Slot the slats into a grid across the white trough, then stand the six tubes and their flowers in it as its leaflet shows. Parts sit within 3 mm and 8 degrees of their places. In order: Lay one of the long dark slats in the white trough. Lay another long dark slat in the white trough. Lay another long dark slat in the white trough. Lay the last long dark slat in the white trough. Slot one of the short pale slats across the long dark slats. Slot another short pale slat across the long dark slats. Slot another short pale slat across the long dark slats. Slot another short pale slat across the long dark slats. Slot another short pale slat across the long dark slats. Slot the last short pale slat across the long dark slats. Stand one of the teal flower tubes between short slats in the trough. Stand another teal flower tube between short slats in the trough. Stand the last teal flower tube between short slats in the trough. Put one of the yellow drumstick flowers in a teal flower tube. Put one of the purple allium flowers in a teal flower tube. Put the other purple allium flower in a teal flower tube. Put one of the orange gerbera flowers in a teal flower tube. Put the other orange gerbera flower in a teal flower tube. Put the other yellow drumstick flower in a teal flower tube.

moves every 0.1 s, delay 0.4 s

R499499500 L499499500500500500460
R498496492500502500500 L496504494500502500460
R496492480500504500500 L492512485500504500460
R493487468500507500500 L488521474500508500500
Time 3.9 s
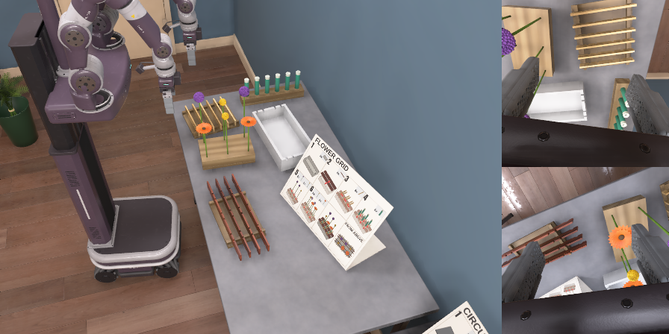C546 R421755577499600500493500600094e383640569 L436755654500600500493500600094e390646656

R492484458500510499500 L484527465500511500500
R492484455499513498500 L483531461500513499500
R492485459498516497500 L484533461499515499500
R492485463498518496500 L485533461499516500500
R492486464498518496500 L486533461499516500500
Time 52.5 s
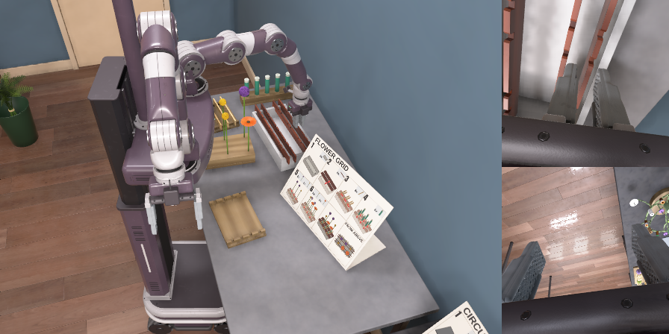C546 R449716411504594466599500513094e438635494 L545828635500600500586500551021e511711619

L484493512500482500500
L485494512500482501500
L485494512500482501500
L485495512500482500500
L485496512500482500500
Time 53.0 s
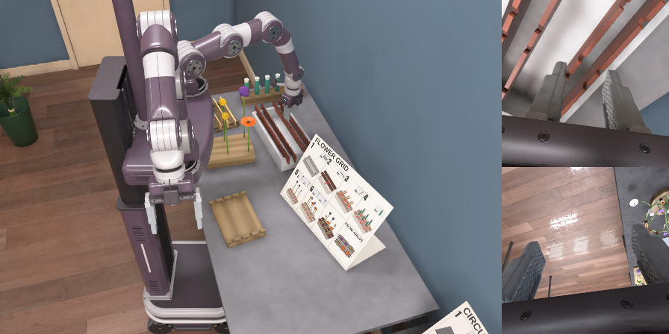C546 R449716411504594466599500513094e438635494 L538823643500600500566500575041e508705624

L485496511500482500500
L485496510500482501500
L484497510500482501500
L485498510500483500500
L485499510500482500500
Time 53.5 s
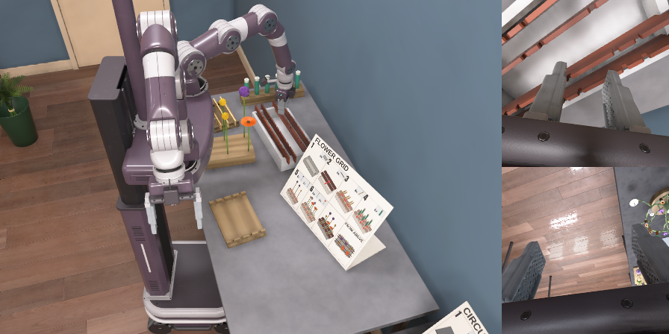C546 R449716411504594466599500513094e438635494 L530821650500600500536500593041e504702630

L485499510500482500500
L485499509500482500500
L486500508500484501500
L491500505500490501500
hold
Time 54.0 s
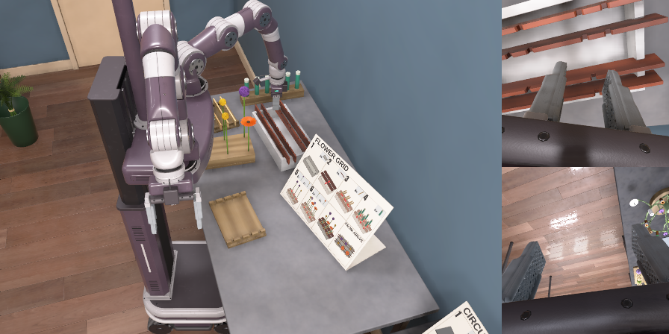C546 R449716411504594466599500513094e438635494 L522820656500600499502501600041e499700635

L499499499
hold
hold
hold
hold
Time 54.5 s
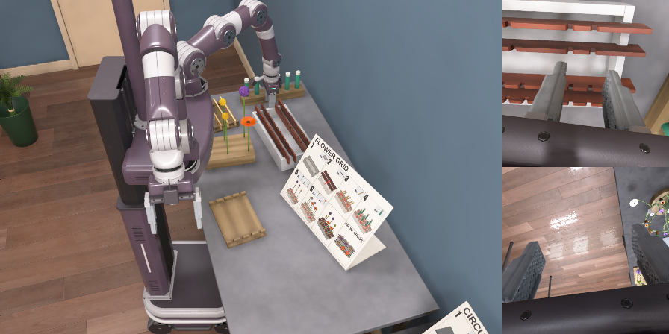C546 R449716411504594466599500513094e438635494 L516820660500600499479501598041e496700638

L499499499
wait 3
L493500503501492500500
L487501507501484500500
L485501508500482500500
L484501509500482500500
L484501508500482500500
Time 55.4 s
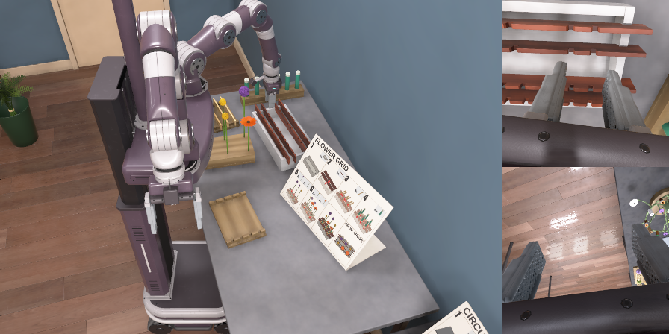C546 R449716411504594466599500513094e438635494 L516820659500600499479501598041e496700638

L485502507500482500500
L485503507500482500500
L484503507500482500500
L484503507500482500500
L484503507501482500500
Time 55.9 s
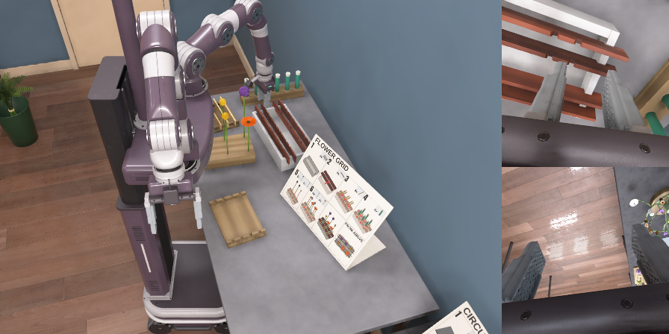C546 R449716411504594466599500513094e438635494 L508821664500600499449500586041e491700643

L483503507501482500500
L483503507500482500500
L483503507500482500500
L483503506500482501500
L483504506500482501500
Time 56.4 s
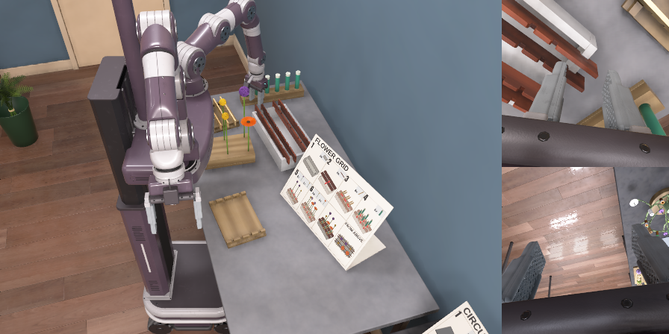C546 R449716411504594466599500513094e438635494 L500823668500600500422500562041e486701647

L483504507500483500500
L483504507500483500500
L482504506501482500500
L481504507501482500500
L481504507500482500500
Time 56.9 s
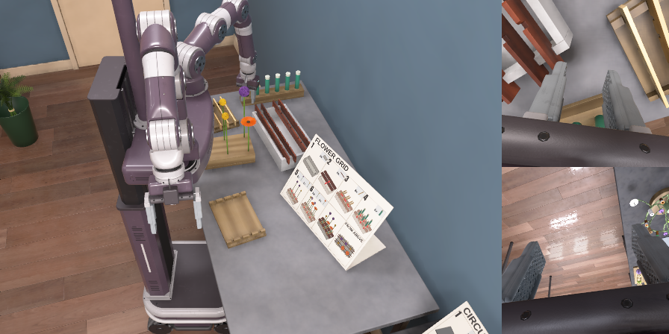C546 R449716411504594466599500513094e438635494 L490826673500600499405500532041e479703652

L481505507500482500500
L480505507500482501500
L479506508500482501500
L479506508501483500500
L482505506501487500500
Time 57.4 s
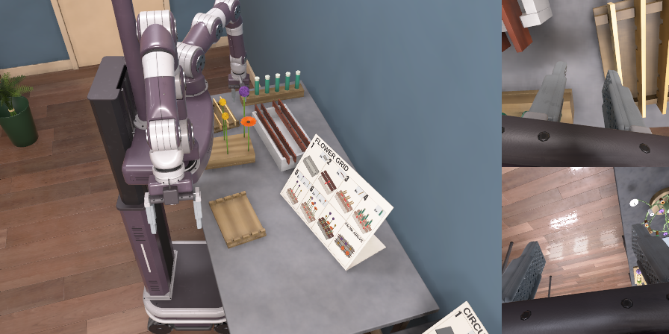C546 R449716411504594466599500513094e438635494 L480829677501600499400501498041e472706656

L487503504500491500500
L493501501500495500500
hold
hold
hold
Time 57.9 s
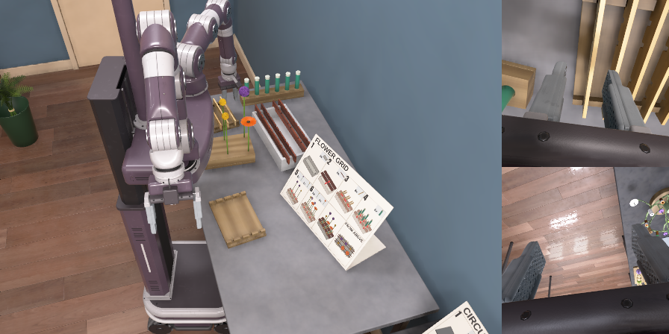C546 R449716411504594466599500513094e438635494 L469832682500600500406500466041e463709659

hold
hold
L501499500
hold
hold
hold
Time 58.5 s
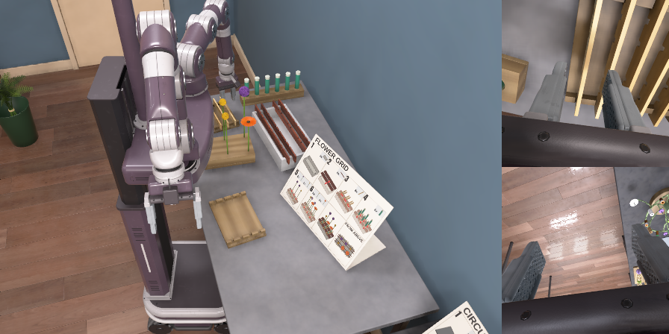C546 R449716411504594466599500513094e438635494 L468833682501600499407500462041e462710660

L499509499500500500482
L498519499
L497524500
L497524500501499500500
L498522499
L499518499
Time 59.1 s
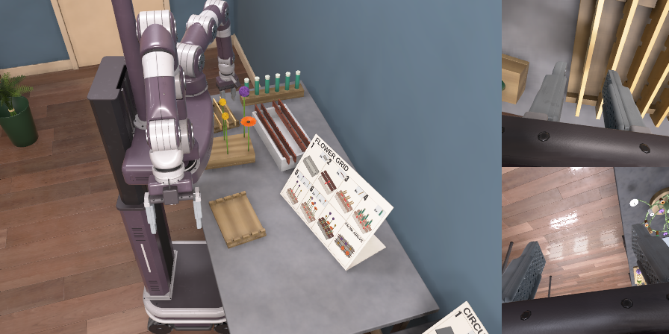C546 R449716411504594466599500513094e438635494 L468836682500600499407500462025e462715660

L500511499
L500504499
L500501499
hold
hold
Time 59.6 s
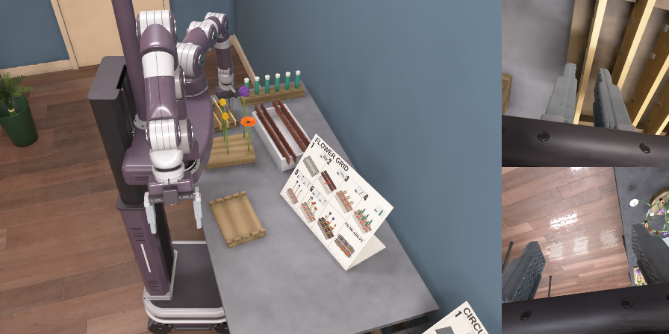C546 R449716411504594466599500513094e438635494 L467847682500600499408500461023e461725659

L500499499500500500478
hold
hold
hold
hold
